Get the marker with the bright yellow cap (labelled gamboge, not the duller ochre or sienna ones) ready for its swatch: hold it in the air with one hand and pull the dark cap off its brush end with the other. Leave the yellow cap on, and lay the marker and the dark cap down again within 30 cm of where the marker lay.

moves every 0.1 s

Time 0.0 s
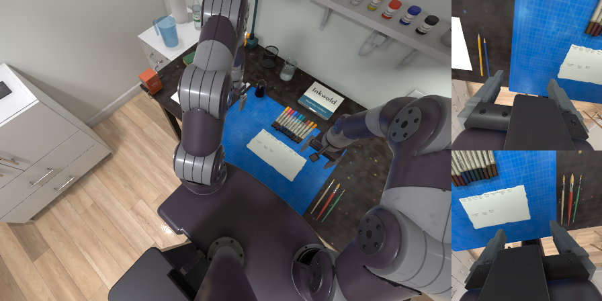C567 R585675312500600500574500433094e573558277 L506680382500600500575500434094e498563347

R500499499 L500499499500500500491
L507501497
L517504495500500500483
L531508492501500499500
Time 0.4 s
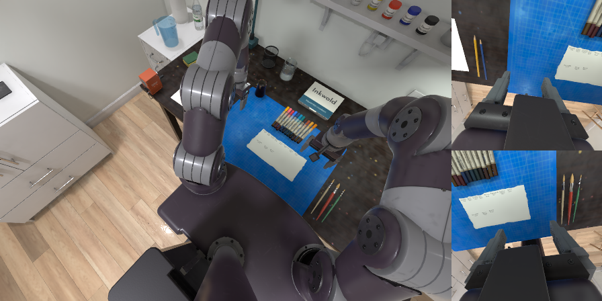C567 R585675312500600500574500433094e573558277 L511682381500600500575500434068e501564347

L542511490501500497482
L548514488500499495500
L550516488500499494483
L550518489500500494500
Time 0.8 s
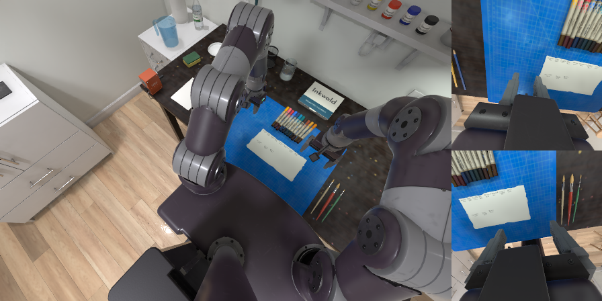C567 R584675312500600500574500433094e573558277 L531689377506600500576496435033e512570346

L550519490501500494488
L550521491501499494500
L548522493501499494500
L544524495500500494500
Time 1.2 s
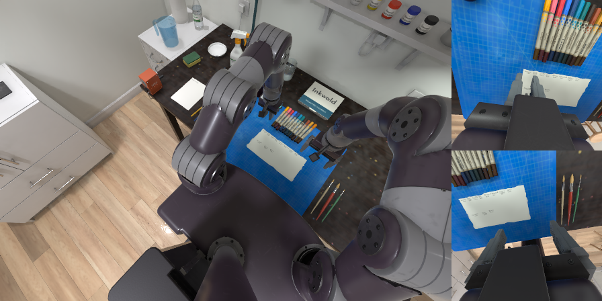C567 R584675312500600500574500433094e572558277 L552698374513599501576491435021e524580345

L538524497500500495500
L530523500501499495500
L521520502501499496500
L513515503501500497500
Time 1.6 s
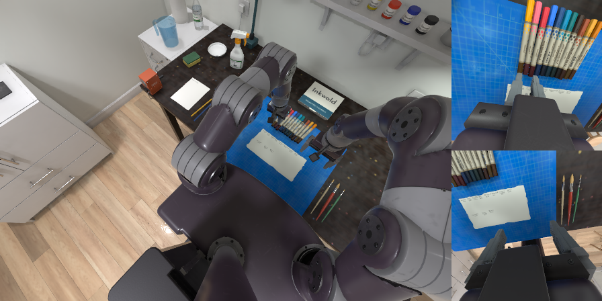C567 R584675312500600500574500433094e572558277 L563708375518598501576487436021e530592344

L507510503
L503506501500500498500
L501502500
L500500500
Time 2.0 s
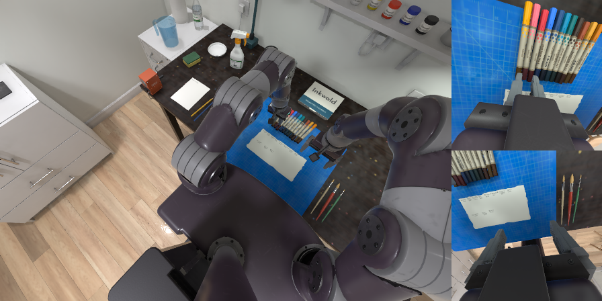C567 R584675312500600500574500433094e572558277 L564711376520598501575486436021e531596345

hold
hold
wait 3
L499498498
hold
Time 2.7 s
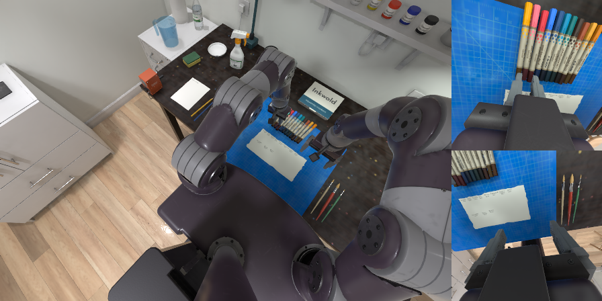C567 R584675312500600500574500433094e572558277 L564711376520598501575486436021e530596345

hold
L500500499
L503506499
L506512499
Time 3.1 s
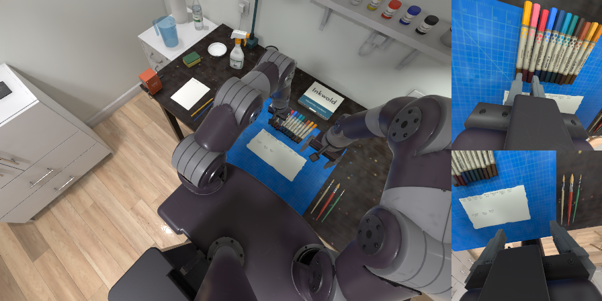C567 R584675312500600500574500433094e573558277 L565713376520598501575486436021e531597345

L506514499
L504512499
L501508499
L500504499
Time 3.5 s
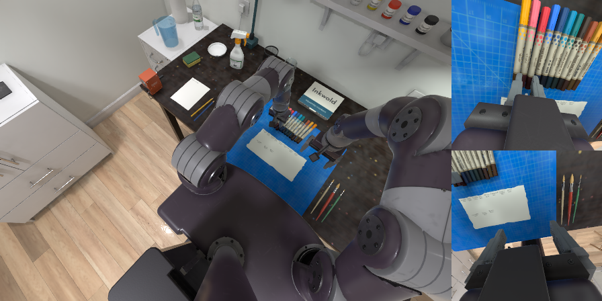C567 R584675312500600500574500433094e572558277 L567717376520598501575486436021e532602345

L498502500
L497501501
L494501503
L492502505
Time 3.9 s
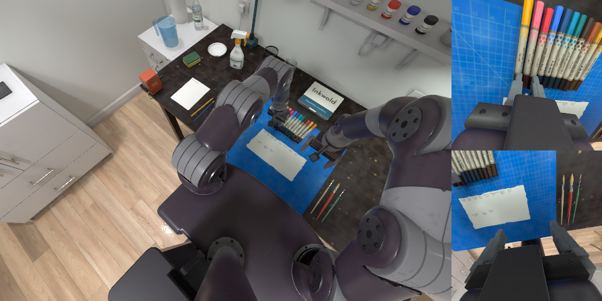C567 R584675312500600500574500433094e572558277 L565717377520598502575486436021e531603346

L491502506
L491501506
L491501505
L492501505
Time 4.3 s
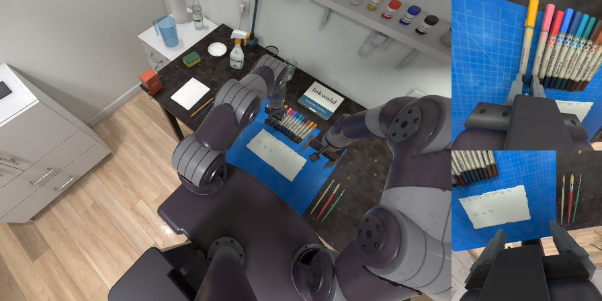C567 R584675312500600500574500433094e573558277 L562718380520598501575486436021e529603347

L494500503
L496500502
hold
L499499500
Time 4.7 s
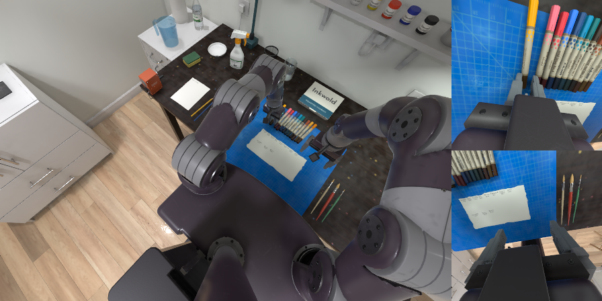C567 R584675312500600500574500433094e572558277 L561718381520598501575486436021e528604348

hold
hold
L496503498504498505500
L494506498507496508500
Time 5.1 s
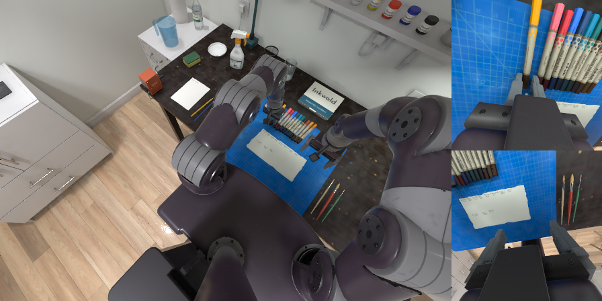C567 R584675312500600500574500433094e573558277 L559719381515599505577491437021e529604347

L496506497507496508500
L498504498505497505500
L499502499
L499500500501499501500
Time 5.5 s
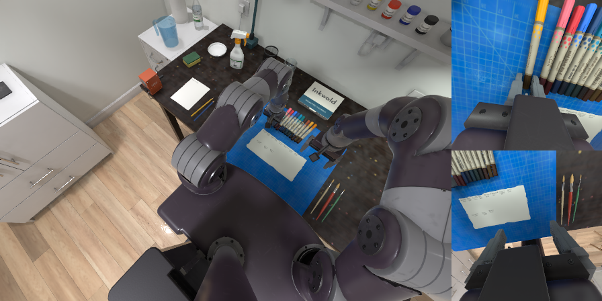C567 R584675312500600500574500433094e572558277 L558721381509599511579500439021e532604346

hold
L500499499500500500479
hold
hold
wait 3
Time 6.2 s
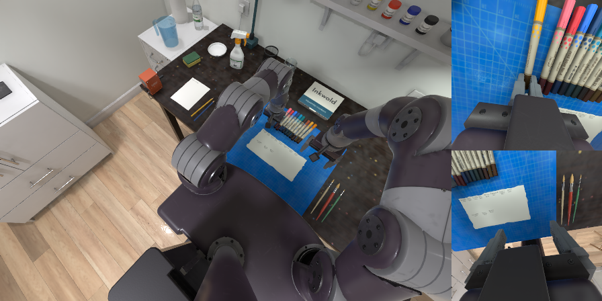C567 R584675312500600500574500433094e572558277 L559721381509599511580500439013e532604345

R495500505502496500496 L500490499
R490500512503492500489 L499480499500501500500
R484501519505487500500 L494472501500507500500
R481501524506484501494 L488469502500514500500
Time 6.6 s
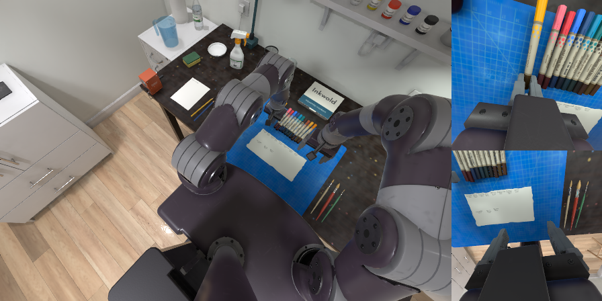C567 R580675317500600504581502442083e570559278 L558714381509599511577500436014e531597345

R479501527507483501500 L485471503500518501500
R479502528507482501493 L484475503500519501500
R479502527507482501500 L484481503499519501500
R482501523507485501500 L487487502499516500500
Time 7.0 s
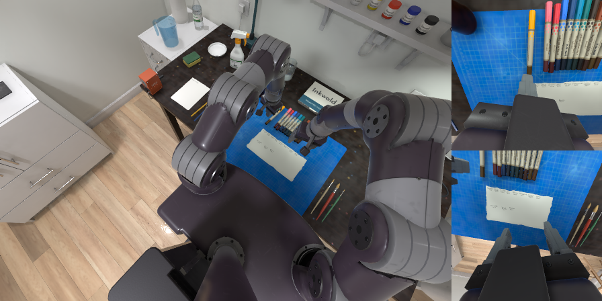C567 R572676329496599512593508465070e566562282 L551704382512599508557500418000e525587347

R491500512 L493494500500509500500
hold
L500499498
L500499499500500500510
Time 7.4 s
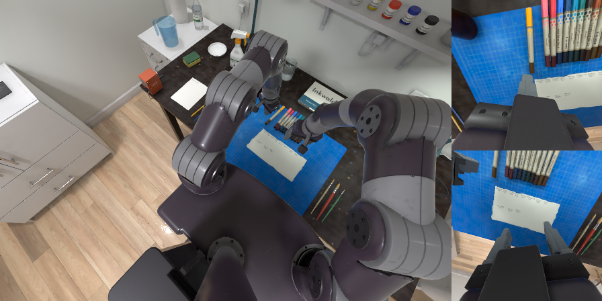C567 R570677332495599515595509472070e565563283 L550702383512599507550500413000e524586347

L502501497500498500509
L505505494500494500510
L508509491500490500500
L511511490500487500500
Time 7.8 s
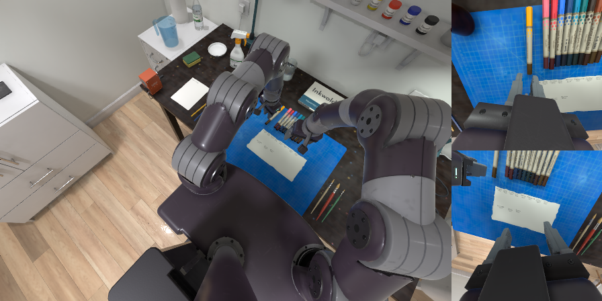C567 R570677332495599515595509471070e565563283 L552705381512599508557500418020e526588346

L511511491501488500500
L508510493501490500500
L505508496500493500500
L503505499500495500500
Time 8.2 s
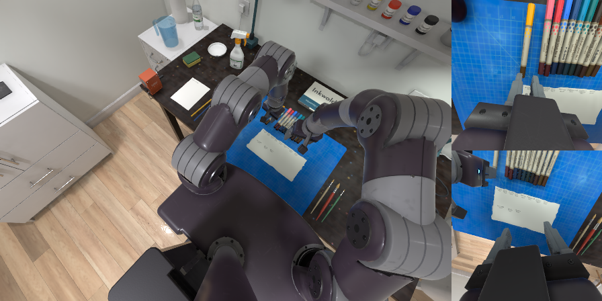C567 R570677332495599515595509471070e565563283 L555710378510599510569500427021e529592345

L502502500
L501501499500499500500
hold
hold
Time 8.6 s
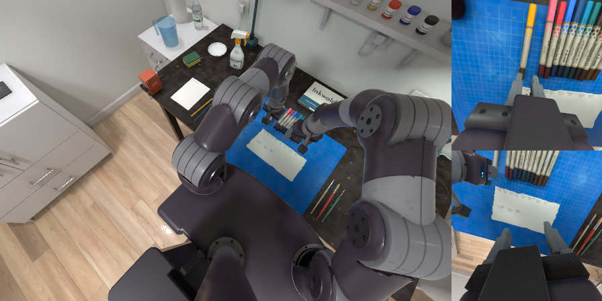C567 R570677332495599515595509471070e565563283 L556711379510599510571500429021e530593345

L499501499500500500506
L496510502
L494520505500499500500
L495522504
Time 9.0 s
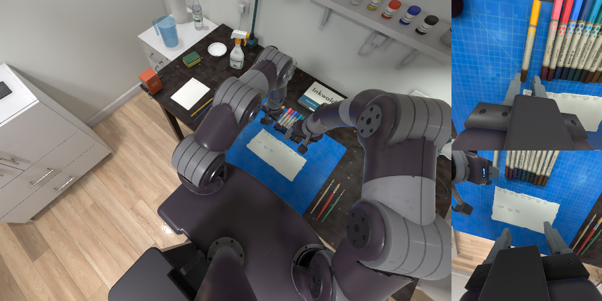C567 R570676332495599516595509471070e565563283 L554715380509599509571500430027e529598346

L497518502
L499511500
L500506499
hold
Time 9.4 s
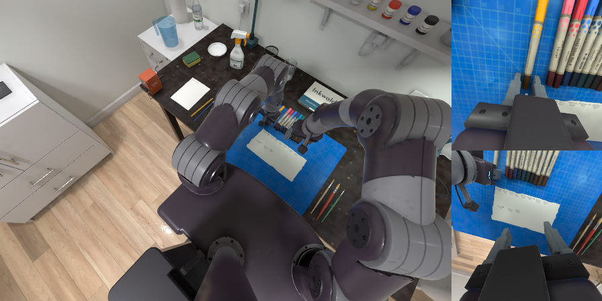C567 R570677332495599515595509471070e565563283 L554721381509599510571500430027e529603347

hold
L500499499501500500474
hold
hold
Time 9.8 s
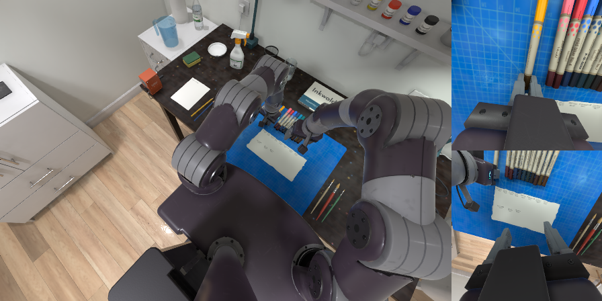C567 R570677332495599515595509471070e565563283 L554721380509599510571500430013e529603347

hold
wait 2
R495500505501496500497 L499488499
R491500511503492500493 L498476500500502500500
R487500515504490500500 L493468502500509500500
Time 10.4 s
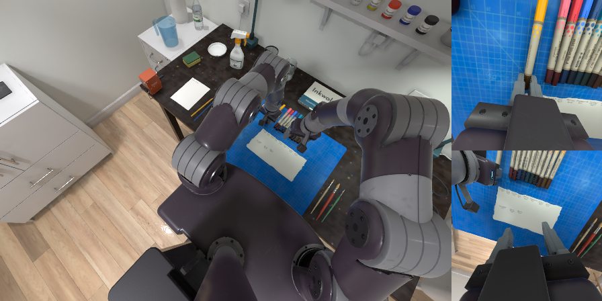C567 R568677335494598517597510477063e564564284 L553717381510599510570501429013e529599347

R484500518505488500495 L488467502499515500500
R483500520506486500500 L486470503499518500500
R484501520506486501496 L485476503500519500500
R484502520505486501500 L485482503500520500500
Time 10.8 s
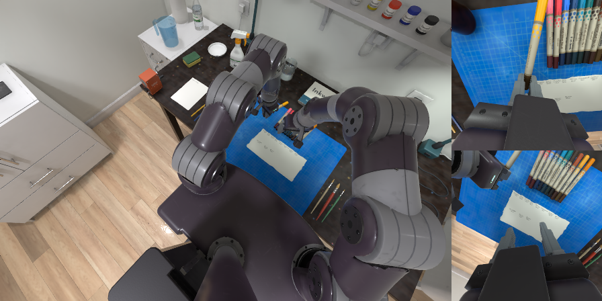C567 R561677343490597522599511497054e562568286 L548705382512599508551500414013e523587348

R484502519505487501496 L485488502500519501500
R484501520506487501500 L485494502500519501500
R483502519506486501495 L485497502500519500500
R484502519506486500500 L485498503500519500500
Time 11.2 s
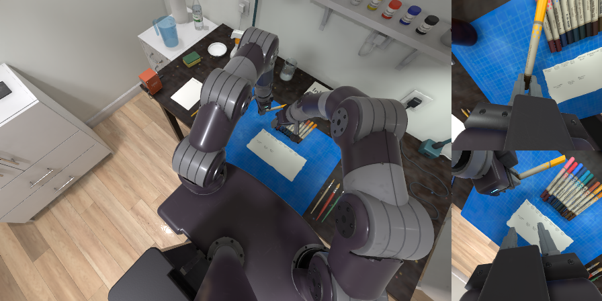C567 R554679352484595526598511518045e560573289 L542702384514599503524500403013e518585349

R484503519506486500496 L485499502500519500500
R484503519506486501500 L484499503500518500500
R484503518506486501496 L484499503500518500500
R484504518506487501500 L484499502500519501500
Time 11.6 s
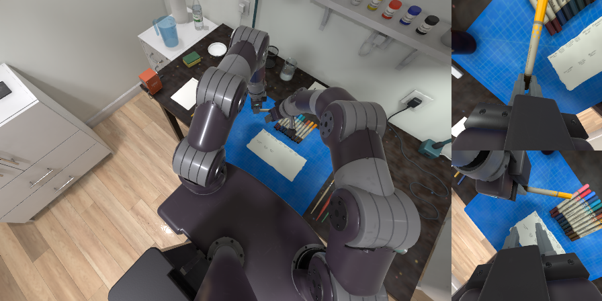C567 R547681361478593530592510538037e558579292 L535702385514599499496500400013e513586351

R484505518506487501500 L484499502501519501500
R484506518506486501500 L484499502501519500500
R484507517506486500500 L484499502500519500500
R484508516506486500500 L484499502500519500500
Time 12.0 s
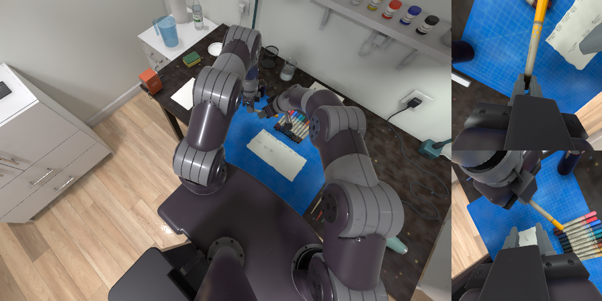C567 R540684369471590531582507557037e556588296 L528702386513599496468500405013e508586353

R485509516506487501500 L483499503500518500500
R487510513506488501500 L485498502500517500500
R489510511505489501500 L487498501500515501500
R491509507504491500500 L489499501500512501500
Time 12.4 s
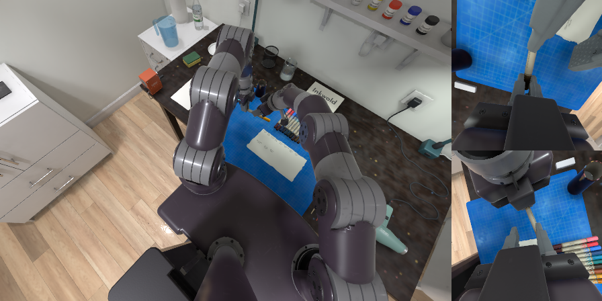C567 R535688375464588532570503571037e555599298 L522702388512599492445500416013e505587354

R493508504504493500500 L491499501500509500500
R495506502503496501500 L494499501501506500500
R497503501502497501500 L497498500501504500500
R500501500 L498498499500503500500
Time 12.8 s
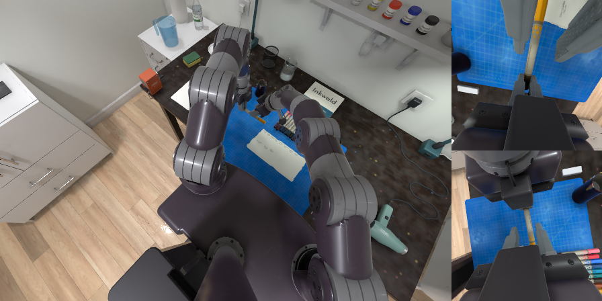C567 R532691377461587532565501576037e555604299 L519702388511599491437500423013e503587355

hold
R500500498
hold
hold
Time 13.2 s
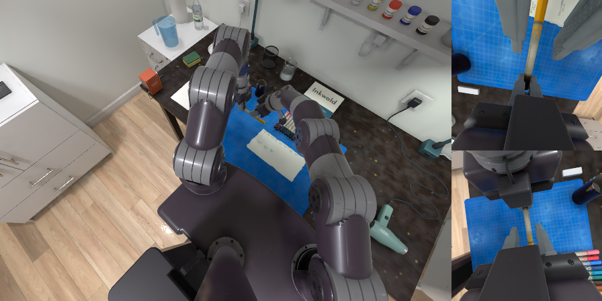C567 R532692377461586532564500577037e555605299 L519702389511599491436500424013e503587355

hold
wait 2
R500498497
R500497497
hold
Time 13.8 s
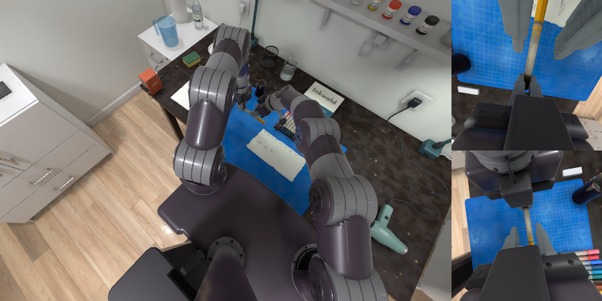C567 R532691377461586532564500577037e555604299 L519702389511599491436500423013e503587355

hold
hold
R501506498500501499497
R502513498500501499492
R502516498
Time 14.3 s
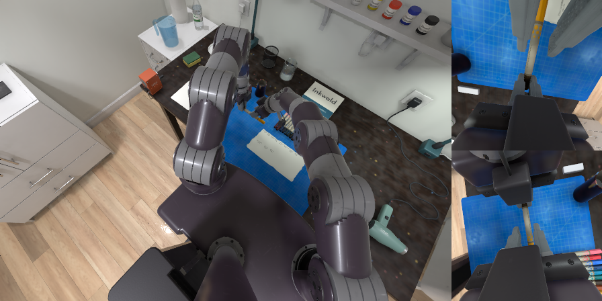C567 R533695377462587532565500576029e555607299 L519702389511599491436500423013e503587355

R502515499500501500500
R501511499
R500506498
R500502498500500500500
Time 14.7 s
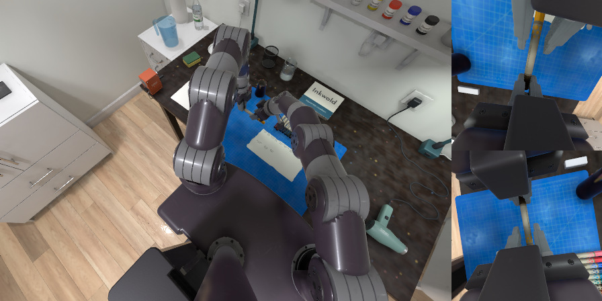C567 R533700377463587532566500576029e555612299 L519702389511599491436500423013e503587355

R500500498500500500497
hold
R500498499500500500474
hold
